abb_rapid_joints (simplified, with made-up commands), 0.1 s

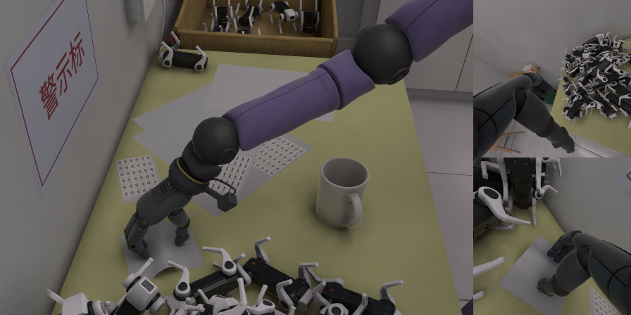R joints 39 25 -8 42 17 -41 12, 599 -478 15, 0 -1 -100, 93 -36 0, 42, tips 17 11 105, 26 69 106, 7 69 106. L joints 68 5 -59 105 28 -114 67, 476 -7 341, 0 0 -100, -100 0 0, 83, tips 17 11 104, 26 -92 107, 7 -92 107. Torso joints 394. Camera 914 69 716, -50 -58 -64, -77 64 2
T_ROB_R: MoveAbsJ [38.6,24.6,-8.0,42.4,17.3,-41.5,12.4], v10, fine, tool0;
T_ROB_R: g_MoveTo 42.3;
T_ROB_R: Set_thumb [16.6,10.8,105.4];
T_ROB_R: Set_index [26.3,68.7,106.4];
T_ROB_R: Set_middle [7.2,68.7,106.4];
T_ROB_L: MoveAbsJ [68.2,5.1,-58.7,105.4,28.1,-113.6,67.1], v10, fine, tool0;
T_ROB_L: g_MoveTo 82.6;
T_ROB_L: Set_thumb [16.8,10.8,104.2];
T_ROB_L: Set_index [26.3,-91.8,106.5];
T_ROB_L: Set_middle [7.2,-91.8,106.5];
Set_torso [394.0];

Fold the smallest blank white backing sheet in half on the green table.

T_ROB_R: MoveAbsJ [38.7,24.5,-8.1,41.8,17.3,-41.4,12.3], v30, fine, tool0;
T_ROB_R: g_MoveTo 28.7;
T_ROB_R: Set_thumb [17.6,20.4,104.3];
T_ROB_R: Set_index [26.3,62.6,105.4];
T_ROB_R: Set_middle [7.2,66.6,105.9];
